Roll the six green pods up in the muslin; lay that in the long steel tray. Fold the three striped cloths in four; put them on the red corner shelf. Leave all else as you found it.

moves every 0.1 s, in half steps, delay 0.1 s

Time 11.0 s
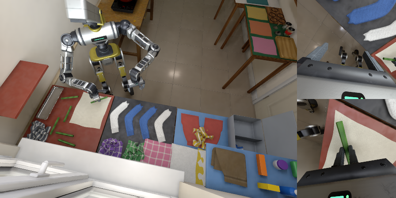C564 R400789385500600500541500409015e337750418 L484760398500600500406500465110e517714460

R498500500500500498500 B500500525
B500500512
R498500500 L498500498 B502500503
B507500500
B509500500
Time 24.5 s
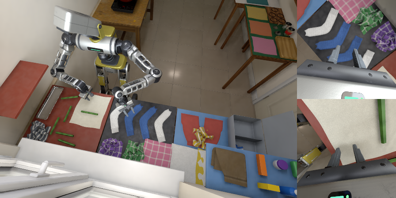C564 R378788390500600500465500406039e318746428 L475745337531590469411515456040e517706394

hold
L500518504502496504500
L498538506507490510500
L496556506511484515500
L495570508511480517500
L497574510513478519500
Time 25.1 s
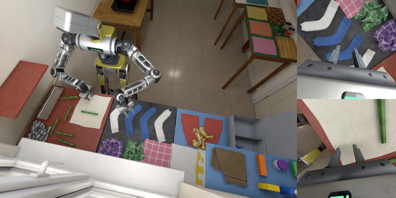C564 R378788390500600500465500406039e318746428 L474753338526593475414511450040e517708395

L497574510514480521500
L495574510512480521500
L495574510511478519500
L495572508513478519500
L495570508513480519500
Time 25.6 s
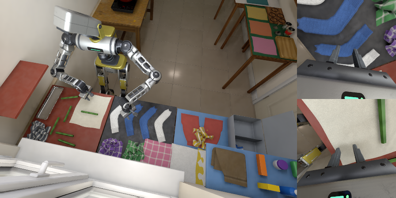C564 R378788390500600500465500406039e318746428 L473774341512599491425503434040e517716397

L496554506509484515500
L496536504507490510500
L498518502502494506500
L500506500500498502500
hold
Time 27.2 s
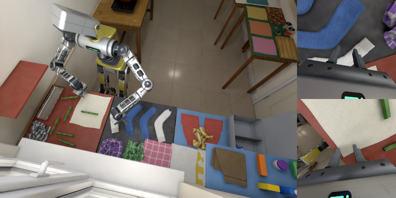C564 R364788398500600500448500414039e312746446 L448787334500600500421500438040e501720380

L498500500 B500500429
R500500502 B500500425
B500500422
B500500421
B500500421
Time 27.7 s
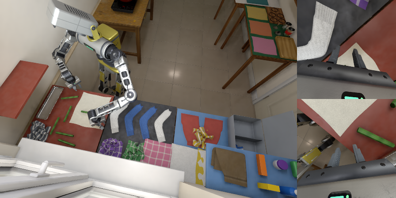C564 R346788415500600500427500432039e309746476 L408787330500600500407500462040e473720360

B500500422
B500500424
B500500427
B500500430
B500500435
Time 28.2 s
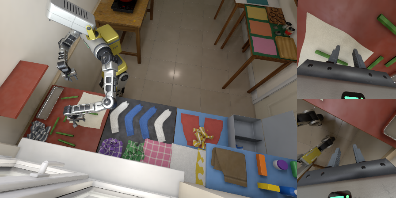C564 R332788438500600500410500457039e315746507 L367787338500600500400500491040e437720347

B500500442
B500500449
B500500456
B500500464
R500500498 L502500498 B500500472
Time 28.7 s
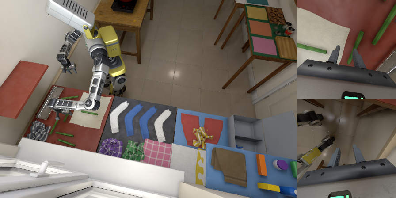C564 R327788456500600500403500477039e325746527 L339787351500600500401500513040e410720345

B500500481
B500500491
L502500500
hold
hold
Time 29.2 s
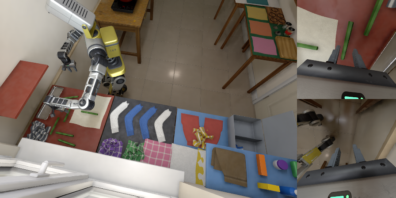C564 R326788462500600500401500483039e329746532 L332787356500600500402500519040e403720346

hold
L500514500500500500497
L500530500
L500536500
L500532498
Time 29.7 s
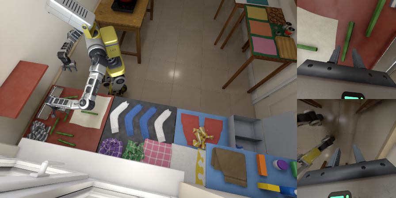C564 R326788461500600500401500483039e329746532 L332790356500600500402500519037e402722346

L500532498
L502532500
L502520500
hold
L500500500
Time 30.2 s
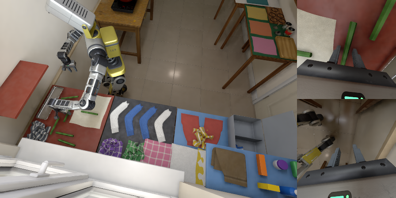C564 R326788461500600500401500483039e329746532 L332798356500600500402500519037e402724347

L500500500500500500494
hold
L500500500500500500494
hold
L500500500500500500494
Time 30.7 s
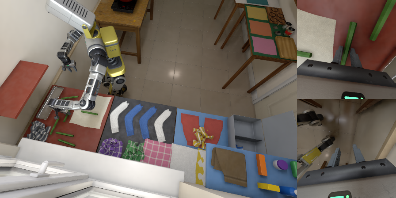C564 R326788461500600500401500483039e329746532 L333798356500600500402500519025e402724347

hold
L500500500500500500494
hold
L500500500500500500494
hold
L500498500500500500495
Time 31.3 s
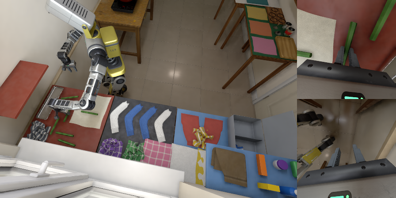C564 R326788461500600500401500483039e329746532 L333798356500600500402500519015e402725347

L500498500500500500504
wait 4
L504488502500496500500
L510474501500492500500
L518464503500488500500
L525462506500482500500
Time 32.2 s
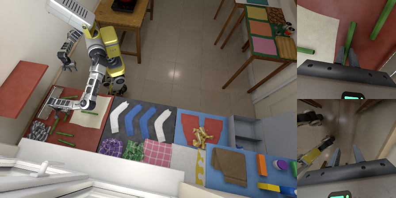C564 R326788461500600500401500483039e329746532 L334794356500600500401500515015e403723347

L529472506500476500500
L530488504502470500500
L533498506502466500500
L533500508500466500500
L533500508500466500500
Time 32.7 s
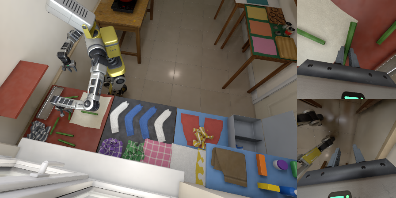C564 R326788461500600500401500483039e329746532 L342789358500600500401500488015e411720344

L534500505500466500500
L536500505500468498500
L534500505500468498500
L534500505500466500500
L534500505500466500500
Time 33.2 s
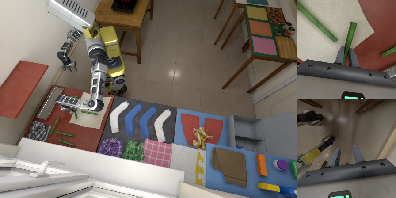C564 R326788461500600500401500483039e329746532 L352789359500600500410500457015e419717342

L535500507502468500500
L535500507502468500500
L534500505500466500500
L534500505500466500500
L535500507500468500500
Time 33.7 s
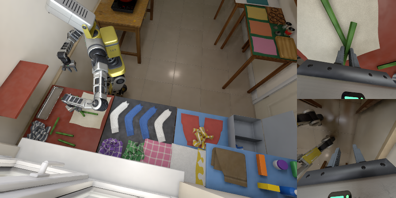C564 R326788461500600500401500483039e329746532 L362789361500600500428500430015e427713342

L537500507500468500500
L536500505500466500500
L534500505500466498500
L534500505500466498500
L534500505500466500500
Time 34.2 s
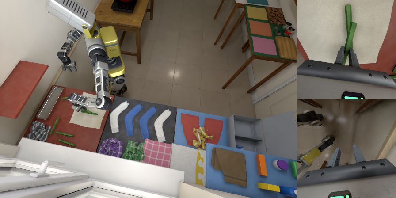C564 R326788461500600500401500483039e329746532 L371789363500600500454500411015e434708342

L533502506500468500500
L529506506500470500500
L522512504500476500500
L516518503500486500500
L510524501
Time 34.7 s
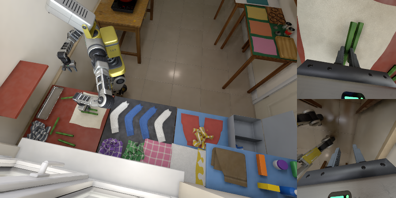C564 R326788461500600500401500483039e329746532 L379791364500600500480500402015e439703342

L504528500500498500500
L500524500
L500516502500500500510
L500508500500500500507
hold
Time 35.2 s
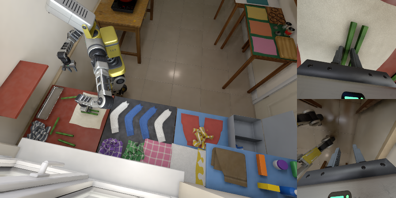C564 R326788461500600500401500483039e329746532 L380797365500600500481500402025e438706342

hold
hold
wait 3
L500484500
L496470502500500500503
L479466512500498500500
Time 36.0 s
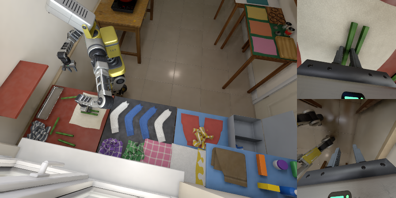C564 R326788461500600500401500483039e329746532 L380796365500600500481500402022e439705342

L460470523500494500500
L442482532500490500500
L429494541500486500504
L423500544500486500500e424560504
L423500546500486500503e419554510
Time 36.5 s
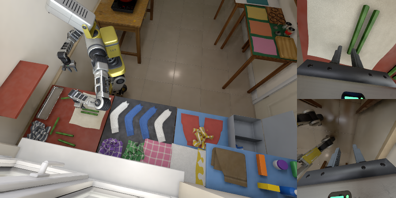C564 R326788461500600500401500483039e329746532 L368789372500600500489500401029e430713342

L423500544500486500500
L423500544500486500500
L423500546500486500500
L423500546500486502505
L423502544500486502500
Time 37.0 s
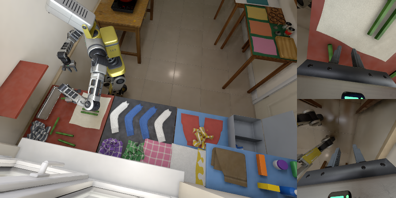C564 R326788461500600500401500483039e329746532 L346789384501600500502500400032e407727347

L427502542500488500500
L440510534500490500500
L456522525500492502500
L477530514
L492530505
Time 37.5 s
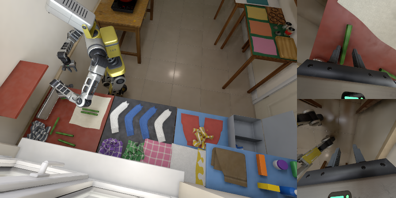C564 R326788461500600500401500483039e329746532 L328792394500600500513500401037e390733357

L500524500
L502518500
L500510500
hold
hold
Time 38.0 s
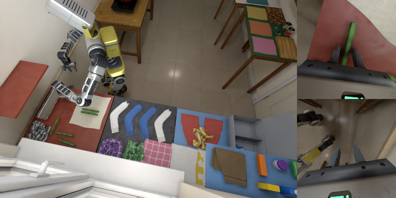C564 R326788461500600500401500483039e329746532 L328798395500600500514500401037e390736358

L500500500500500500494
hold
L500500500500500500494
hold
L500500500500500500494
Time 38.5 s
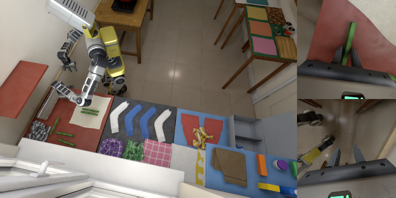C564 R326788461500600500401500483039e329746532 L327798395500600500514500401026e390736358

hold
L500500500500500500494
hold
L500500500500500500494
hold
L500500500500500500495
L500500500500500500504
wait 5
L506486498
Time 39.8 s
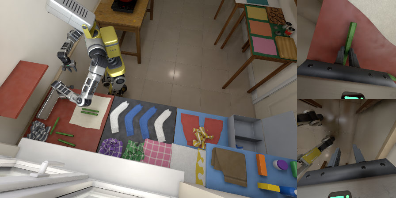C564 R326788461500600500401500483039e329746532 L327798395500600500514500401015e390736358

L514474493500504500500
L527468486500508500500
L545468479500510500500
L566480469500512498500
L580494464500514498500
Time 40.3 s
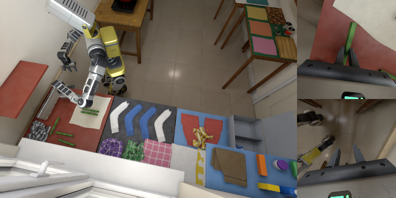C564 R326788461500600500401500483039e329746532 L334791392499600500509500400015e395732353

L584500464500514500500
L586500464500514500500
L586500464500514498500
L585500462500514498500
L585500462500514500500
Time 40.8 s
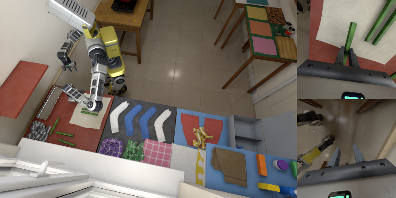C564 R326788461500600500401500483039e329746532 L357790382500600500495500400015e417723344

L586502464500514500500
L580506466500514498500
L570510469500512500500
L543518481500506500500
L518524493
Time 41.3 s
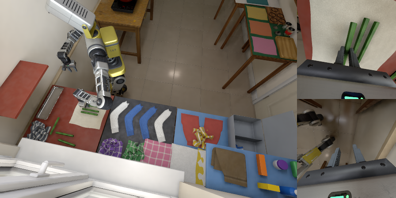C564 R326788461500600500401500483039e329746532 L379792372500600500482500402015e437706342

L504522498
L500516498500500500510
L500508500500500500506
hold
hold
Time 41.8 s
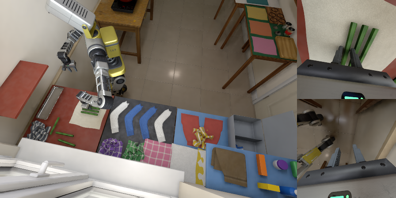C564 R326788461500600500401500483039e329746532 L381796371500600500481500402022e438707342

hold
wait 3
L500486500
L498472496500500500503
L484468479
L469472458
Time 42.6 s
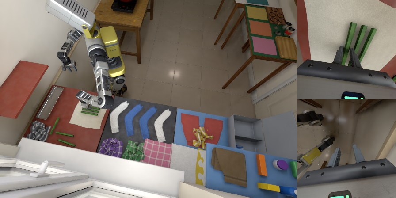C564 R326788461500600500401500483039e329746532 L381793371500600500481500402024e439705342

L456484441
L449496432500500500504
L447502430
L447502428
L445500428
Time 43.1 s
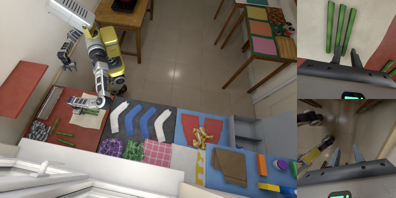C564 R326788461500600500401500483039e329746532 L369790355500600500481500402028e435708342

L447500428500502500503
L447500428e456520499
L447500430
L447500428
L447502428498500500504
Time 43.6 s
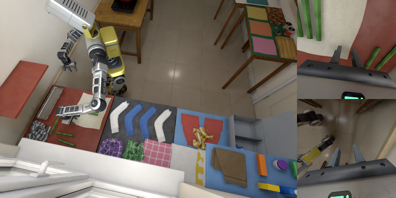C564 R326788461500600500401500483039e329746532 L354790335501600501480501402031e423715342

L447502428
L447502430
L453508437
L462516449
L478526470
